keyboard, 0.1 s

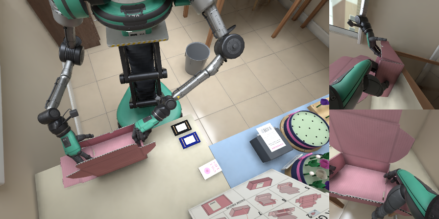R -313 797 187, 44 90 7, 20 -3 -98, 96, tips 14 -14 122, 23 103 125, 3 108 125, -12 99 121, -28 97 106. L -98 807 231, -12 77 -62, 94 29 18, 4, tips 17 -39 122, 23 -59 123, 6 -57 125, -10 -43 56, -22 -42 50. Base. Camera 1605, 1 90 43, 100 -1 0

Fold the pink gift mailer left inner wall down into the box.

R> index 0 -1 0 L> f1 i1 l3 x4 thumb 0 -1 -1 index 0 3 -2
